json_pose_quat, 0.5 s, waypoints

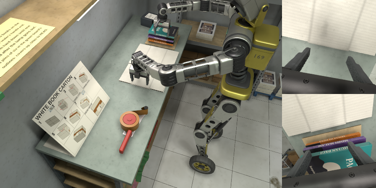R 546 -278 128, 1 -14 -99, 100 5 0, 89. L 526 181 65, 0 -11 -99, -100 -5 0, 90. Base. Camera 128 1109 1082, 26 -61 -75, -92 -39 0
{"right": {"position": [0.546, -0.278, 0.128], "rotation": [0.054, 0.688, 0.722, -0.049], "gripper": 0.089}, "left": {"position": [0.526, 0.181, 0.065], "rotation": [0.038, 0.723, -0.688, 0.037], "gripper": 0.090}, "base": [0.000, 0.000, 0.000]}

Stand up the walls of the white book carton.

{"right": {"position": [0.551, -0.275, 0.069], "rotation": [0.055, 0.687, 0.723, -0.048]}, "left": {"position": [0.528, 0.197, 0.052], "rotation": [0.035, 0.723, -0.689, 0.039]}}
